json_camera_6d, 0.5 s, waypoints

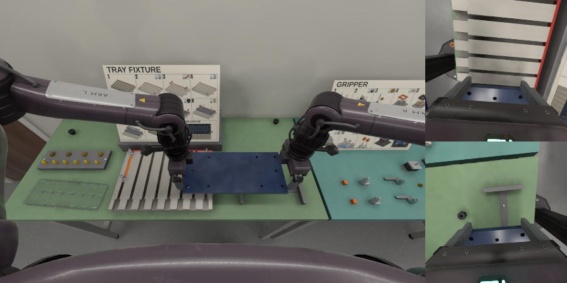R 261 105 620, 3 59 80, 0 80 -59, 110. L -109 105 622, -3 58 81, 0 -81 58, 110. Base. Head 0 54. Camera 670, 0 -58 -81
{"right": {"position": [0.261, 0.105, 0.620], "rotation": [0.999, -0.018, -0.030, -0.003, 0.805, -0.594], "gripper": 0.110}, "left": {"position": [-0.109, 0.105, 0.622], "rotation": [-0.999, -0.021, -0.026, 0.002, -0.812, 0.584], "gripper": 0.110}, "base": [0.000, 0.000, 0.000], "head": [0.000, 0.942]}

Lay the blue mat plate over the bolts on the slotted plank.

{"right": {"position": [0.145, 0.083, 0.630], "rotation": [1.000, 0.003, -0.001, -0.003, 0.810, -0.586], "gripper": 0.110}, "left": {"position": [-0.201, 0.084, 0.632], "rotation": [-1.000, 0.000, 0.003, 0.002, -0.811, 0.585], "gripper": 0.110}, "base": [0.000, 0.000, 0.000], "head": [0.000, 0.943]}
